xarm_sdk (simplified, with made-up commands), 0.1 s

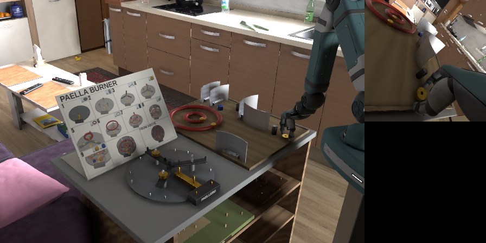R 65 -401 26, 0 1 -100, -2 -100 -1, 28, tips 15 17 124, 15 76 126, 6 43 74. Base. Camera 778 742 751, -21 -86 -46, -97 23 1
arm.set_servo_cartesian([65.0, -401.4, 26.0, -179.6, 0.2, -1.1])
arm.set_gripper_position(244)
arm.move_thumb(14.9, 17.0, 124.3)
arm.move_index(15.1, 75.7, 125.6)
arm.move_middle(6.3, 43.5, 74.0)
base.move(0.0, 0.0, 0.0)

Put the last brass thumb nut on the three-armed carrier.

arm.set_servo_cartesian([64.8, -401.3, 23.9, -179.9, 0.1, -1.1])
arm.set_gripper_position(80)
arm.move_thumb(14.9, 23.1, 124.3)
arm.move_index(15.1, 69.9, 125.6)
arm.move_middle(6.3, 43.5, 73.8)
